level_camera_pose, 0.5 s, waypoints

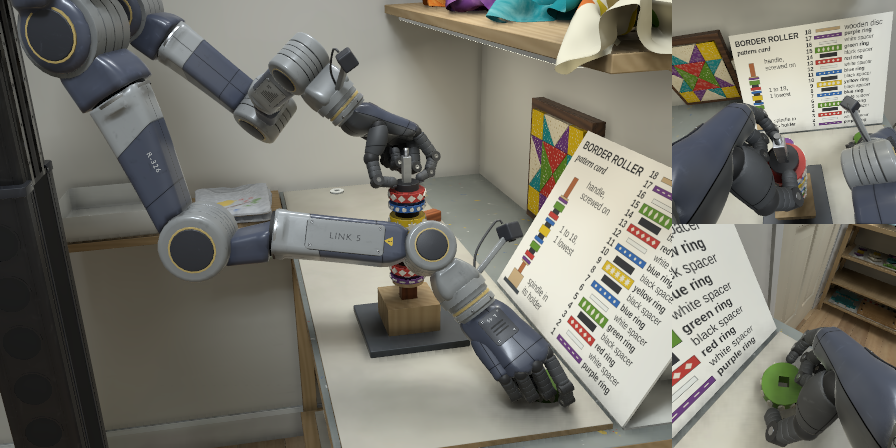R 247 528 758, 43 88 17, 38 0 -93, 40, tips 15 9 116, 15 84 117, 6 43 74, -10 40 66, -21 39 59. L 88 304 938, 19 88 -43, -92 0 -40, 19, tips 18 -23 107, 18 -69 108, 7 -45 62, -10 -43 56, -22 -42 51. Base. Camera 544, -2 35 94, 100 5 0
R562632440543588517538500407040t500500500i500500500m500500500r500500500l500500500 L522576484519588457408500460019t500500500i500500500m500500500r500500500l500500500 B500500500

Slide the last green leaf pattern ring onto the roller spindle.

R562632440543588517538500407032t501506492i501495492l500500499 L522576485519588457408500460019t500501500i500499500m500501501r500500499l501501501
